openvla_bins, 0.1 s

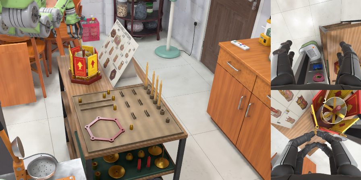R -362 -329 1915, 15 86 48, -42 49 -76, 1, tips 18 -9 147, 18 8 147, -18 6 145, -18 -5 145. L -605 -364 2043, -4 83 55, 99 -3 13, 126, tips 18 74 147, 18 -74 147, -18 -74 147, -18 74 147. Base. Camera 1028, 4 -83 -56

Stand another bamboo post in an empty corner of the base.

128 128 128 128 128 128 0 128 128 128 128 128 128 128 128 128 128 128 128 128 128 128 128 128 128 255 128 128 128 128 128 128 128 128 128 128 128 128 128 128 128
